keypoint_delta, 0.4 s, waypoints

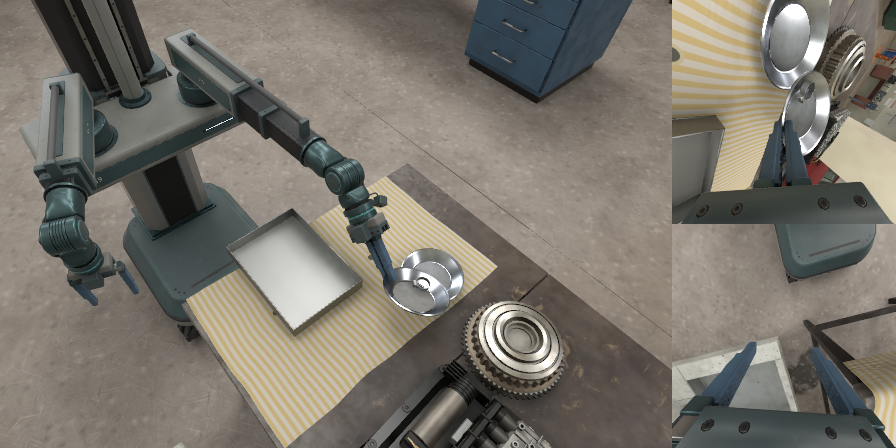R -505 919 490, 0 100 1, 94 0 33, 80. L 128 832 493, 42 64 -65, 73 -66 -17, 3. Camera 1673, 1 79 61, 100 -1 0

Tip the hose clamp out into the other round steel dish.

R500500500 L515495525468495477471484473
